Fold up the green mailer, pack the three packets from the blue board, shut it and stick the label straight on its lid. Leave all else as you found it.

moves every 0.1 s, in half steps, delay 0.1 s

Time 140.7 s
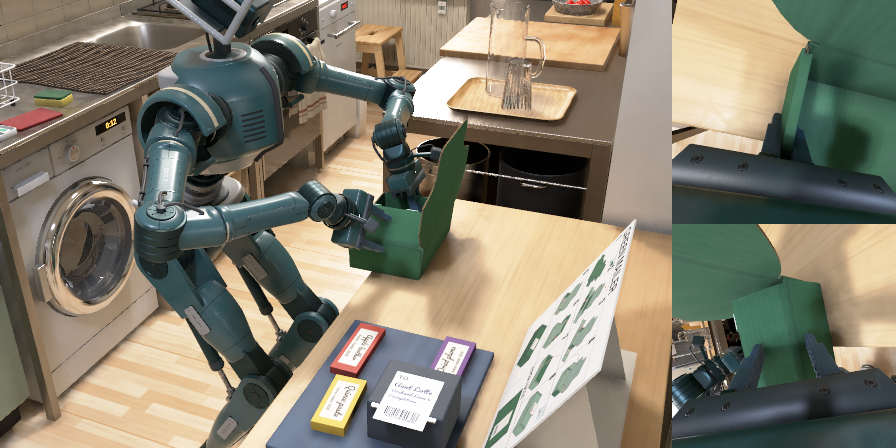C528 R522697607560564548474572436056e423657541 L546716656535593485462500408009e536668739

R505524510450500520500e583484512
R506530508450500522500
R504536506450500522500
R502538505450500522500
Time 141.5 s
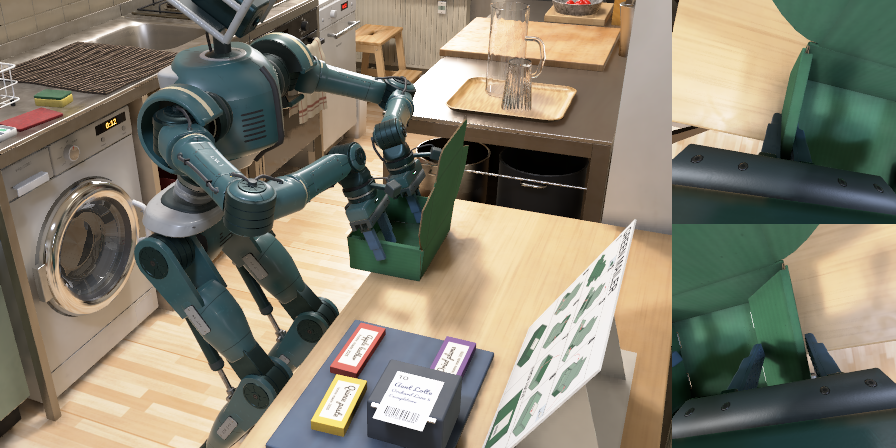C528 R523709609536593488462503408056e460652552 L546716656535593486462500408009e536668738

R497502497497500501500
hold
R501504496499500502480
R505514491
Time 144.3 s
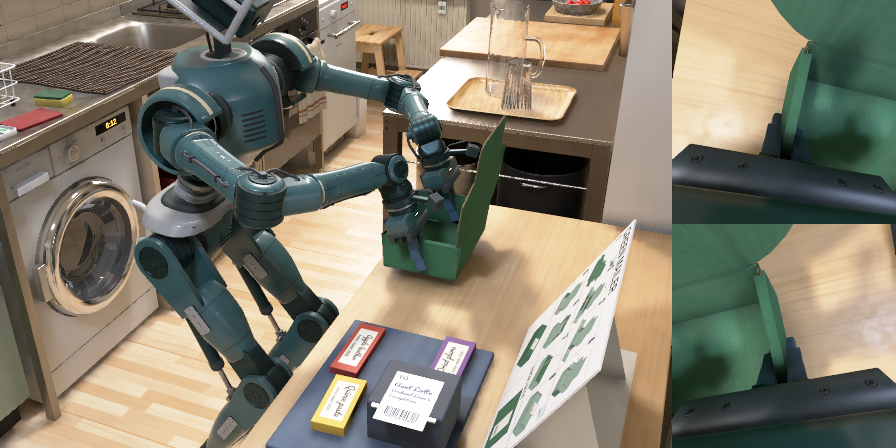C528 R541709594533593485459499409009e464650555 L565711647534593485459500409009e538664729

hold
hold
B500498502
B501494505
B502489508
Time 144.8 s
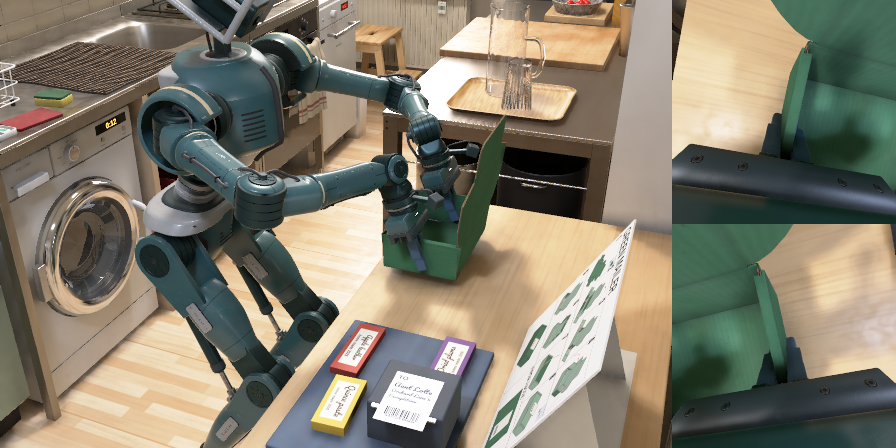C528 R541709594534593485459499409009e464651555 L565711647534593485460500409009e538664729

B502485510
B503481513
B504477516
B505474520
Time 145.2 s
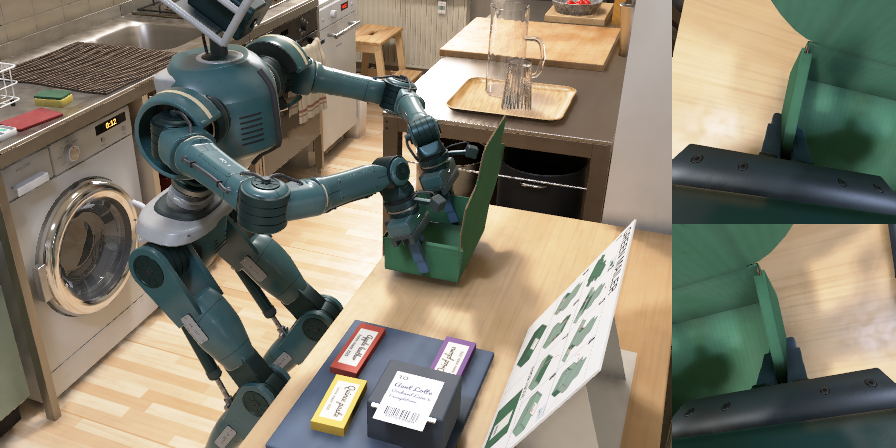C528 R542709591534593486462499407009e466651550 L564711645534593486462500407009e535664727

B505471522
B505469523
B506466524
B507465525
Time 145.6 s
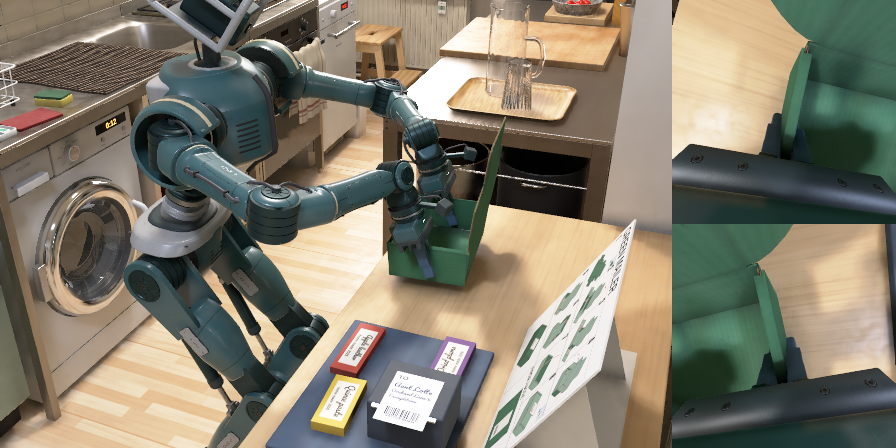C528 R545709586535593488468499405009e471651540 L562711641535593488469500405009e528664721

B507463527
B507463527
B507463528
B506464527
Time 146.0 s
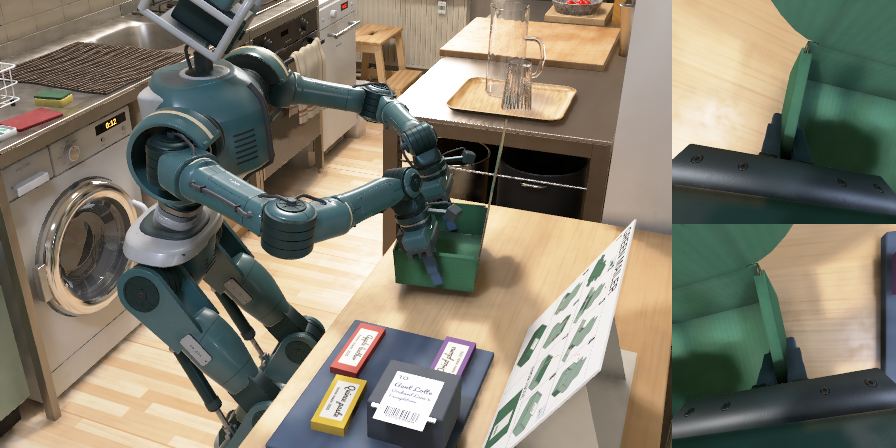C528 R548709580536593491476499403009e479651528 L561711636536593491476500403009e521664713

B506464526
B506466525
B506468523
B505471521
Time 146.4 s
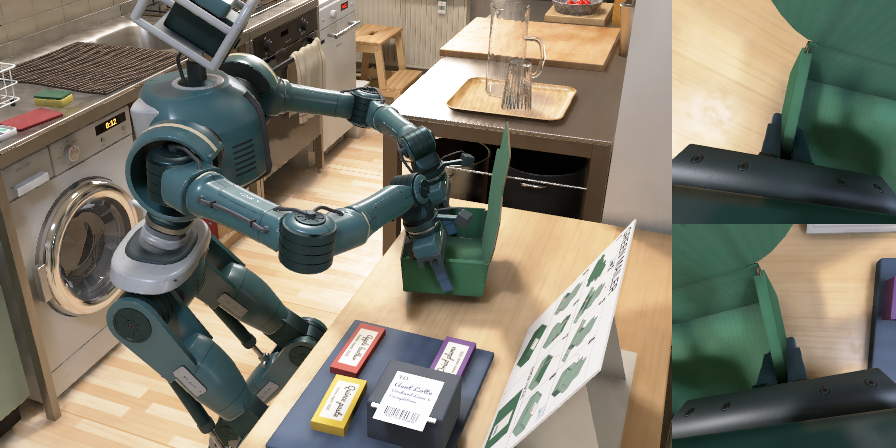C528 R551709575536593493483499401009e487651517 L560711632537593493483500401009e514664704

B505474519
B504477518
B503480515
B503484512
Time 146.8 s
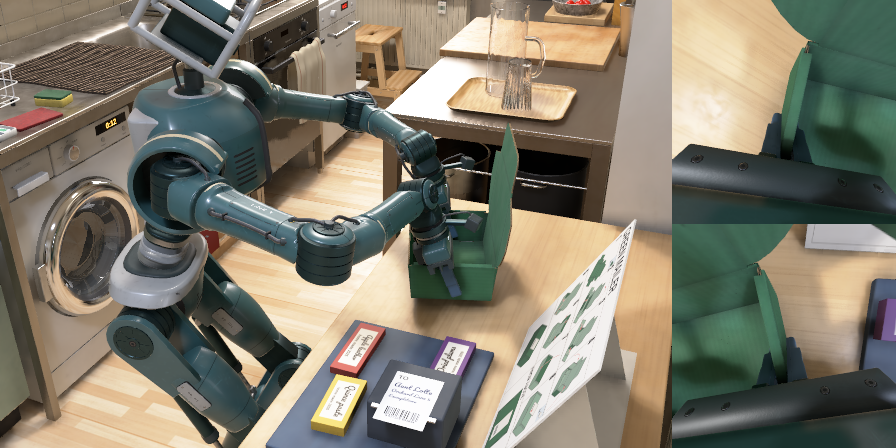C528 R555709570537593496490500400009e494651509 L560711627537593496490500400009e509664698

R499498504 B502488508
B501492505
hold
hold
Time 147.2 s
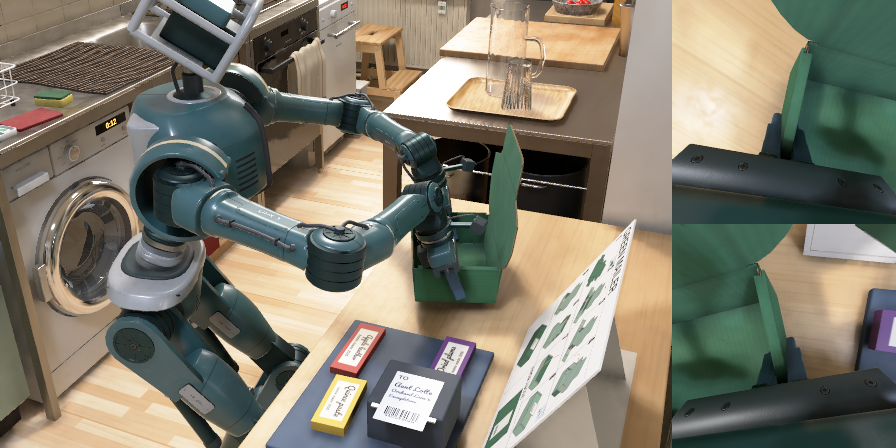C528 R556709568537593497493499400009e497651505 L560711625537593497493500400009e507664694

hold
R501504504 L497502497
R501514504e500516500 L497514497e501516498
R499528504e500530500 L498528495500502500500e501530498
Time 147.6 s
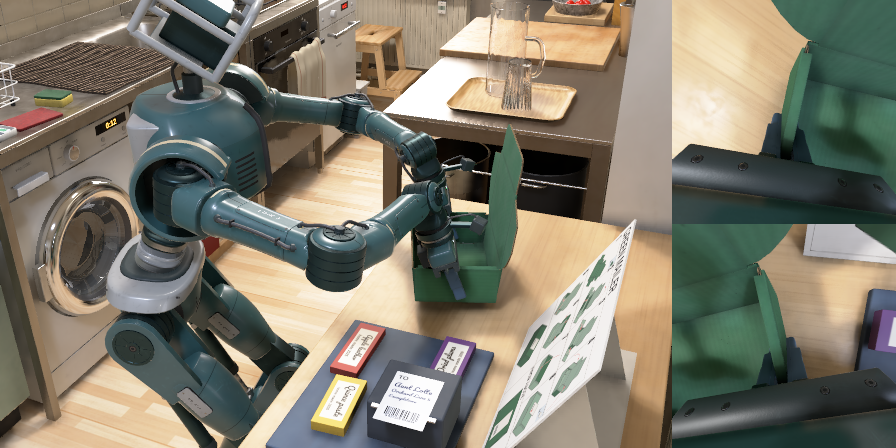C528 R556709568537593497493499400009e497651505 L560711626537593497493500400009e507664694

R499532502e500534500 L498532495e501534498
R501520503e500524500 L498520495e501522498
R499508504e500510500
R499502504
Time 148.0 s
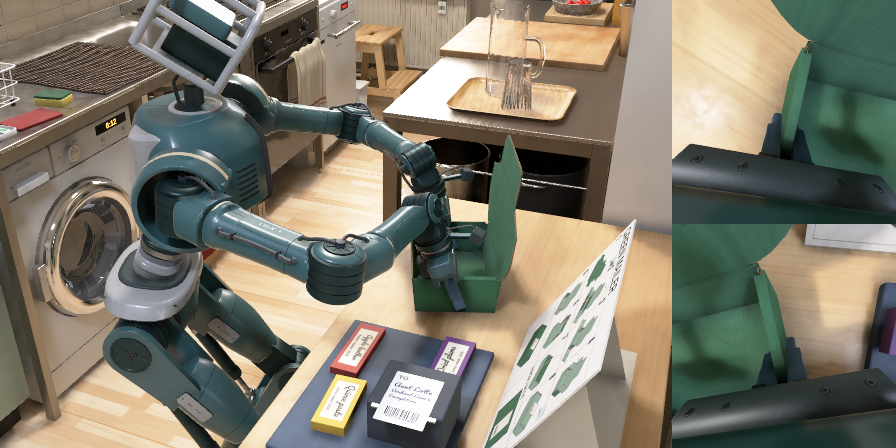C528 R556715568537593497493500400009e497657505 L560716625537593497493500400009e507670694

hold
hold
R501508504501500498509 L497512497500502500509
R501516504 L497520497
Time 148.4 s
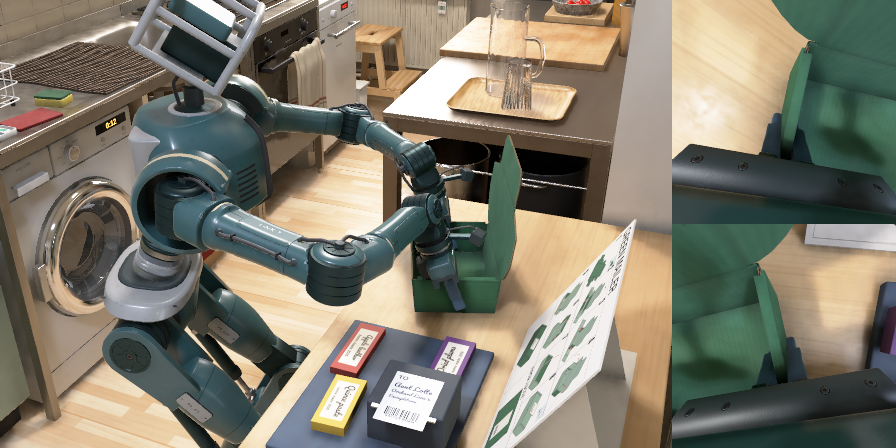C528 R556715568537593497493500400009e497657505 L560716625537593498493500400009e507670694

R499522504502500501509 L497528497
R499526504 L497526497499500502509
R499524504500500500509 L499526496
L499522496498502499500
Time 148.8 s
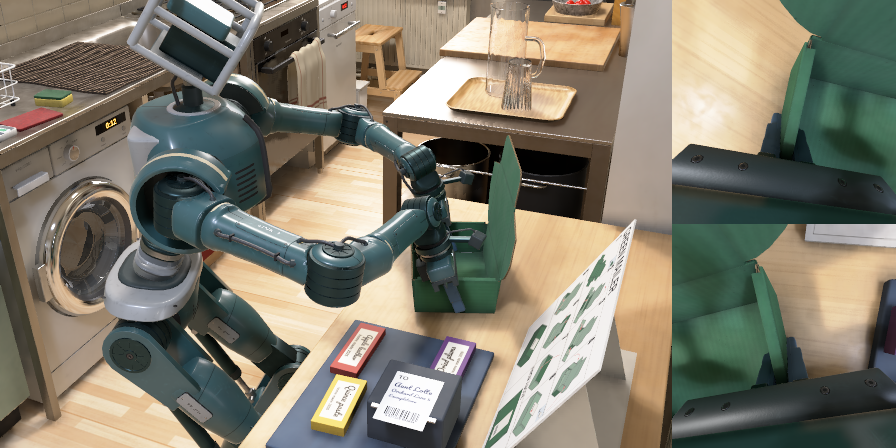C528 R556717568537593497493500400010e497658505 L560718625537593498493500400010e507671694

hold
hold
R501520503 L501520498499502497509
R501520503501500498526 L501520498499502497526
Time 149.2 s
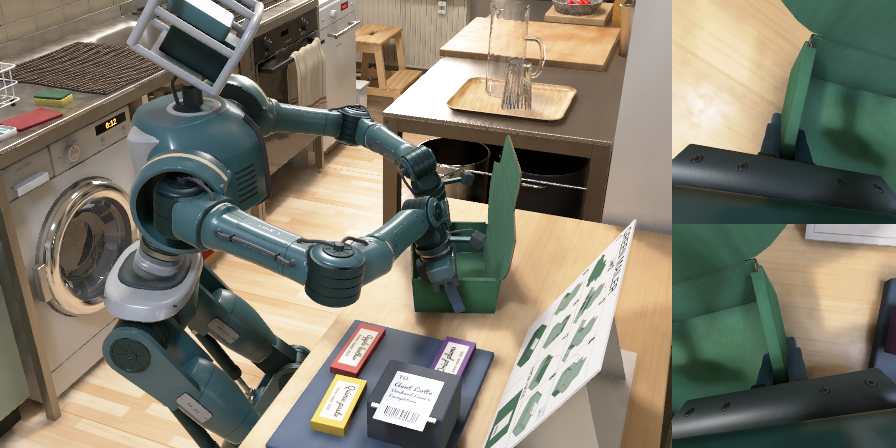C528 R556717568537593497493500400010e497658506 L560718625536593497493500400010e507671694

R504520499494500494500 L504520501505502491500
R509518493481498487500 L510518508516500485500
R510518489476498483500 L512520513522500480500
R511520487474498482500 L514520514523500476500
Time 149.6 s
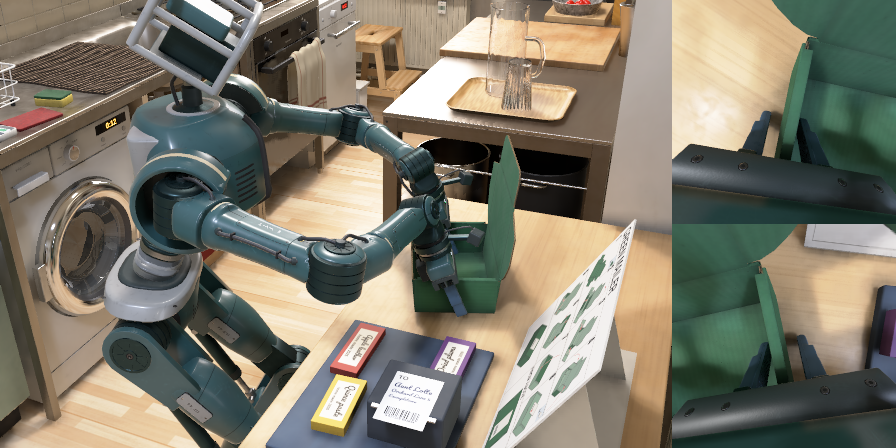C528 R557716567540591491494493400036e498657507 L560718626540591503492507401036e507670693

R510524489479500486500 L513524511517500481500
hold
hold
R506528496496502492500
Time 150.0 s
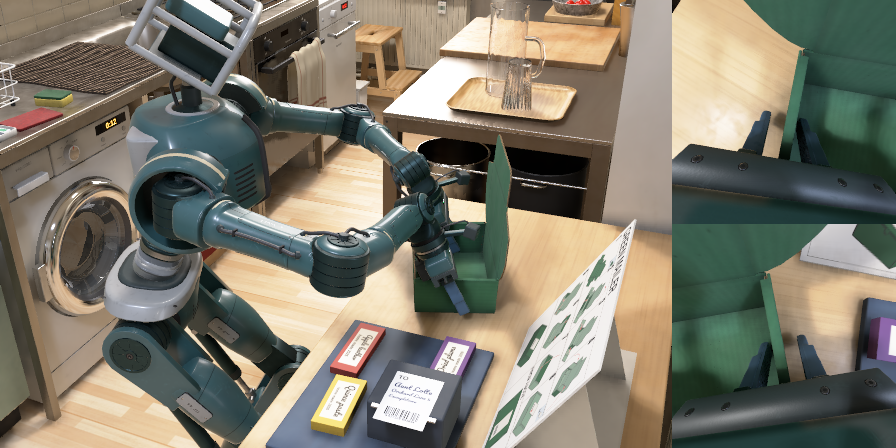C528 R557715566545588483495484401036e499656509 L561717627546588511492516402036e509669691

hold
R503520497502502494500 L505520504498498495500
R499494504513502500500 L498496499487498502500
R494464506521504506500 L493464495479498505500
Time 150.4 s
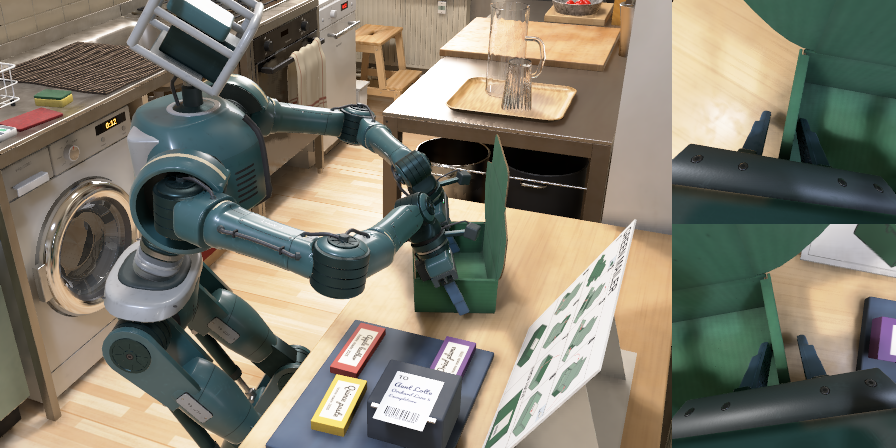C528 R557715566543589486495487401036e499656508 L561717627544590509492513401036e508669691

R487430508522504510500 L487430495480498510500
R481412506516502514500 L480410495486498516500
R482404504507500522500 L480402497494500523500
R484416503503500522500 L480412510499502521500
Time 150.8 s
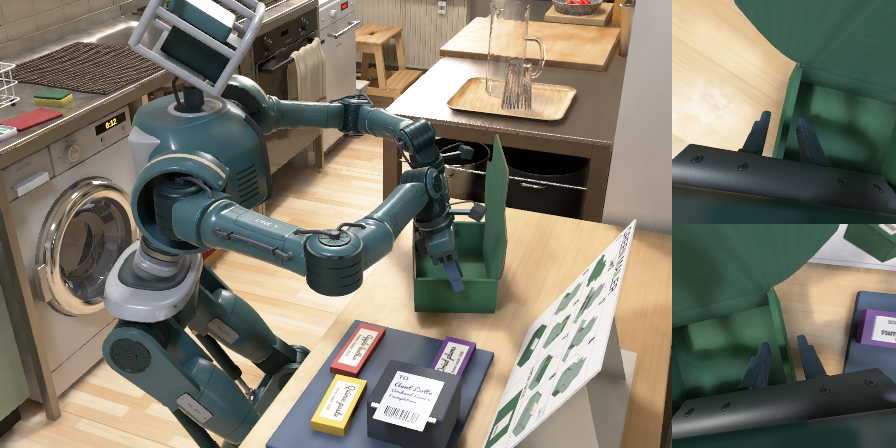C528 R554700568534594498493500400036e496652504 L558701626533594497494499400036e508665695

R490454503502500513500e502470505 L487440538493500508500
L491464561488498498500
R499502502 L493474568485500495500
L493474568483500494500
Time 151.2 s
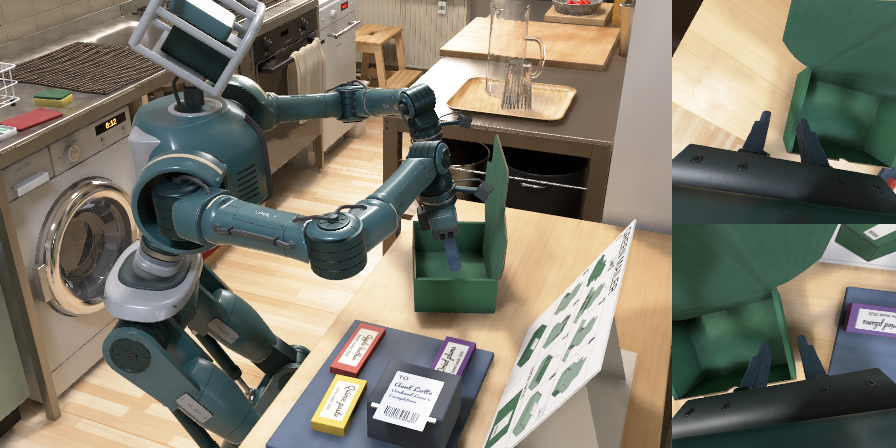C528 R552691568525597499493500400036e497645506 L555689636529595491494493400036e506659701

L494474566483500494500
L495478556487500495500
L497488531
hold
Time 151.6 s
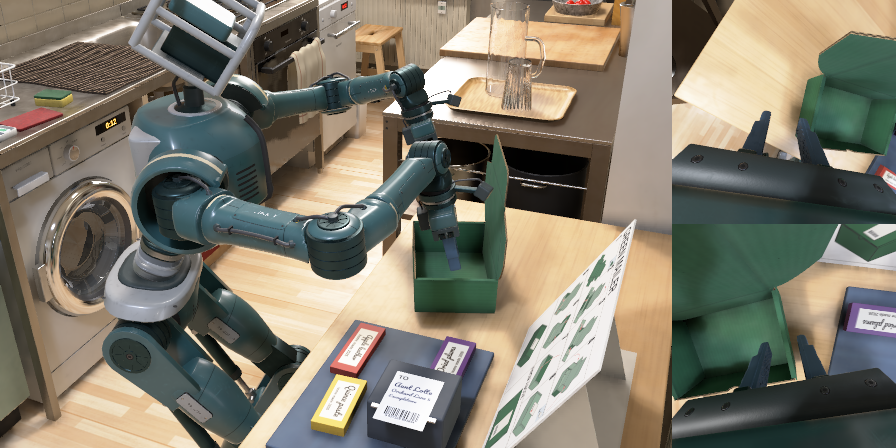C528 R552691568526597499493500400036e497645506 L554683649533592481493482402036e495659715

hold
hold
R464498475496472505530
R429496449494446511500
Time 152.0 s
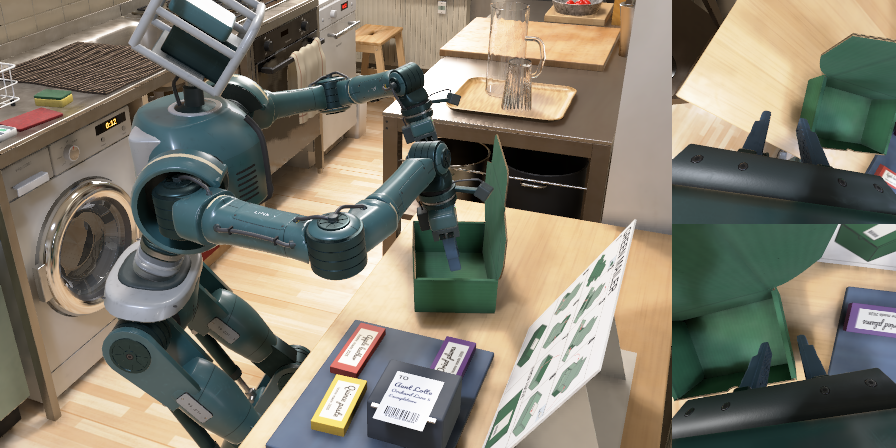C528 R551691568525597499496500400036e497645506 L554683649533593481493482402036e494659716

R415494440493438513500
R413496439493436513500
R413496439493436514500
R411496439493436514500
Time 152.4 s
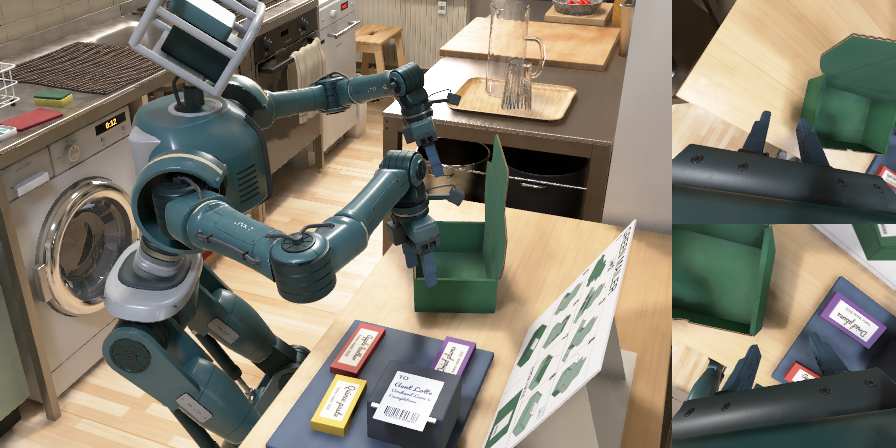C528 R533690554516599503542496409066e485645491 L554683649533593481493482402036e494659716

R414494437491436514500
R414496437491436514500
R412496437493434514500
R419496441493440513500
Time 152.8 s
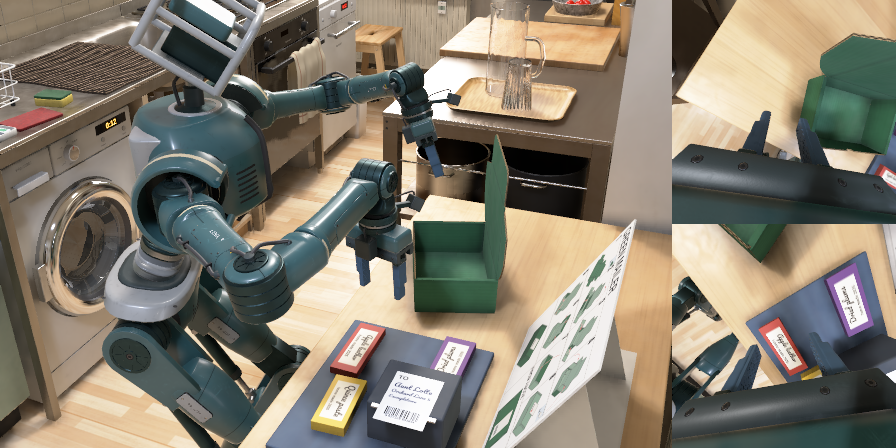C528 R515689541505600502580497440066e470646480 L554683649533593481493482402036e494659716

R450496463495462509500
hold
R498500499
hold
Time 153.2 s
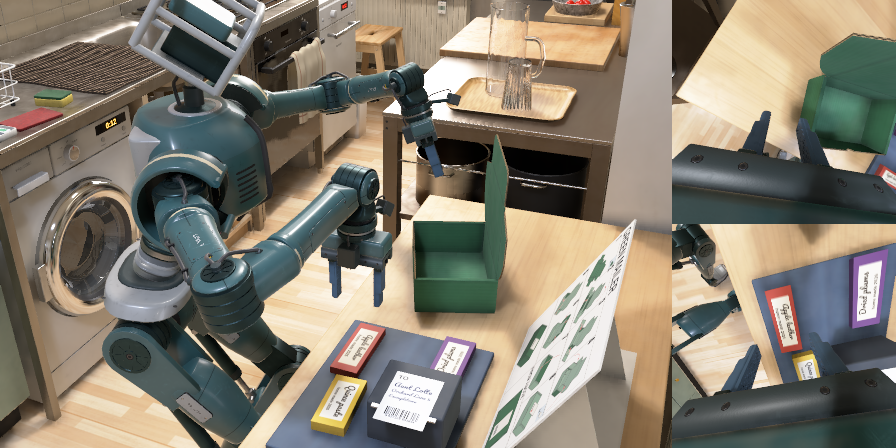C528 R506688534500600500592500460066e460646475 L554683649533593481493482402036e494659716

R500508500 L500500500
R503544499
R504580499
R503594499500502500500e496522499
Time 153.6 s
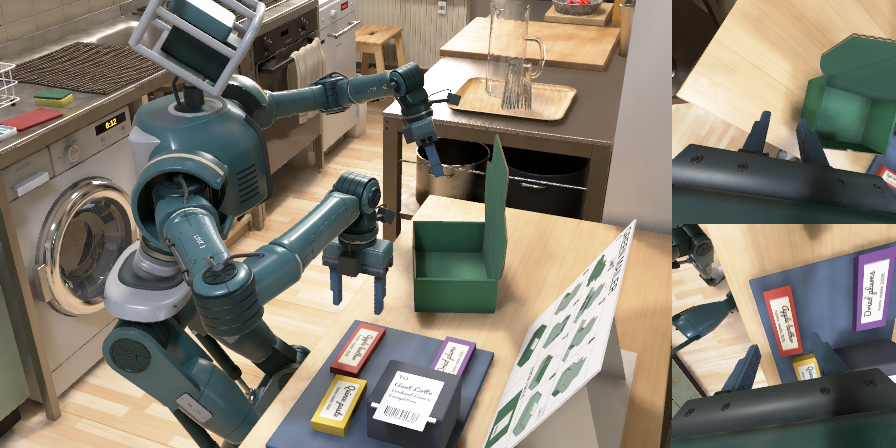C528 R506695534500600500592500460066e460648475 L554683649533593481493482402036e494659716

R502588501e498516499
R500574500e499522502
R498558499e499522502
R500534500e500508500
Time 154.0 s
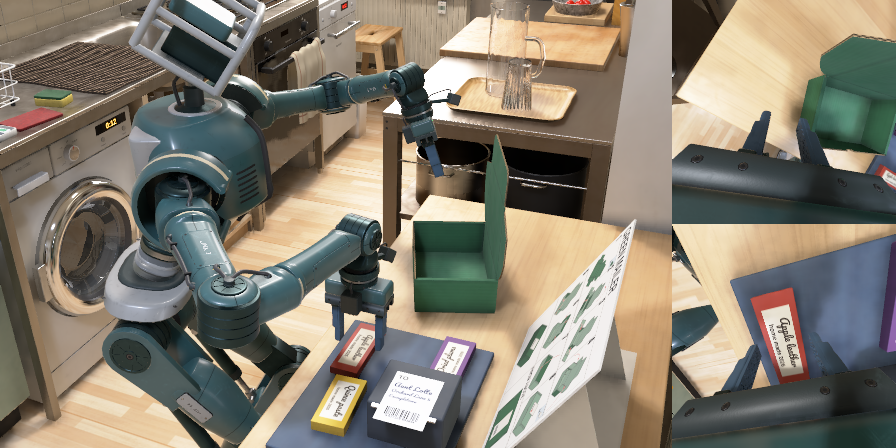C528 R506713534500600500591500459066e460653475 L554683649533593481493482402036e495659716

hold
hold
hold
hold
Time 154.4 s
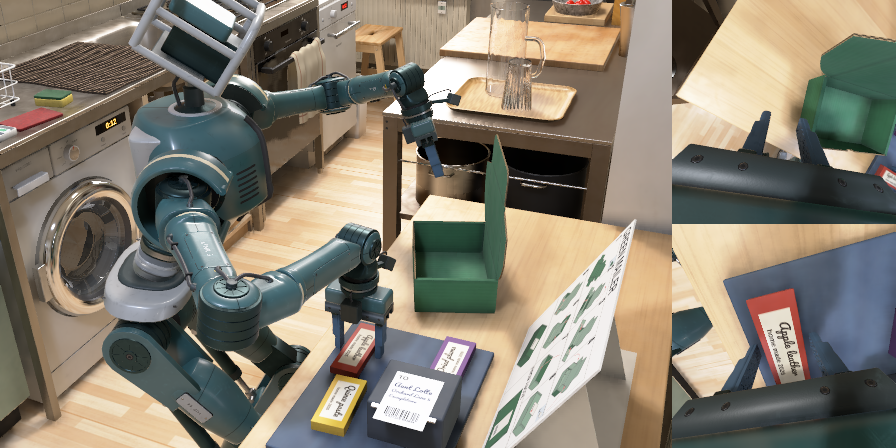C528 R507716534500600500591500459066e460654475 L554683649533593481493482402036e495659716

R500500500
R501500498
hold
hold
hold
R500500500500500500477
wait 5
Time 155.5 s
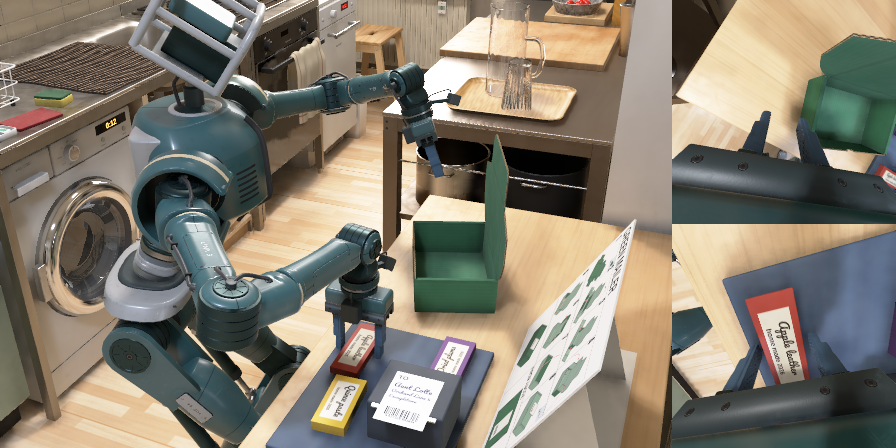C528 R507716534500600500591500459059e460654475 L554683649533593481493482402036e495659716

hold
hold
hold
R500500500500500500492
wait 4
R500454500
R502406501
